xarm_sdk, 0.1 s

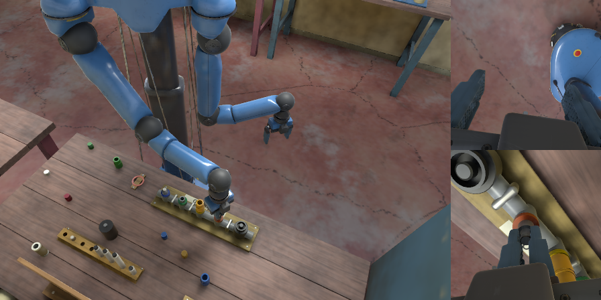R 476 217 100, 0 0 -100, 52 -85 0, 12. L 105 500 80, 0 0 -100, 26 -97 0, 94. Base. Camera 986 176 1135, -61 7 -79, 7 100 3
right.set_servo_cartesian([476.0, 217.5, 99.6, 179.9, -0.2, 31.5])
right.set_gripper_position(111)
left.set_servo_cartesian([105.2, 500.2, 79.9, -179.9, -0.2, 15.1])
left.set_gripper_position(850)
base.move(0.0, 0.0, 0.0)

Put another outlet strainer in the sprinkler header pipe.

right.set_servo_cartesian([476.2, 217.7, 92.3, 179.9, -0.3, 31.5])
right.set_gripper_position(76)
left.set_servo_cartesian([105.2, 500.1, 79.9, -179.9, -0.2, 15.1])
